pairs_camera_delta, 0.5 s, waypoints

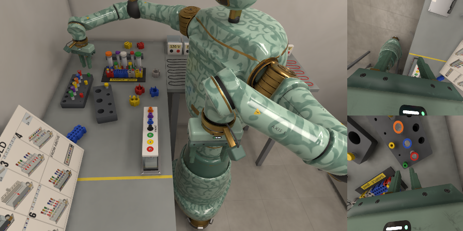R -457 -265 1212, -4 70 71, -96 -23 17, 23. L 85 103 573, -4 69 72, -100 2 -8, 68. Base. Camera 805, 5 -70 -72

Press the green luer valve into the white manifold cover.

R: position x=-1 y=+13 z=+11 rotation rx=+0.0 ry=-0.1 rz=+0.1 | L: position x=+0 y=+0 z=+0 | base forward=+0 left=+0 turn_left=+0.0
